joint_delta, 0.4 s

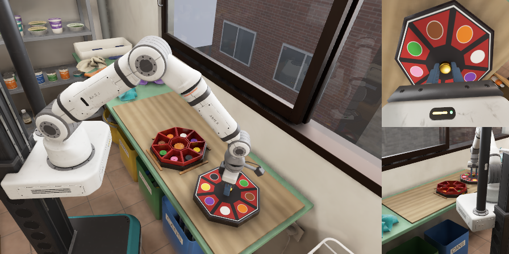R joints 13 47 91 0 42 15, 639 -136 881, 0 0 -100, -48 -88 0, 29. Torso joints 538. Base. Camera 397 -691 1601, 12 79 -61, 99 -10 6

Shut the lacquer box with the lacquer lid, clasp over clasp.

R476424545500531325471
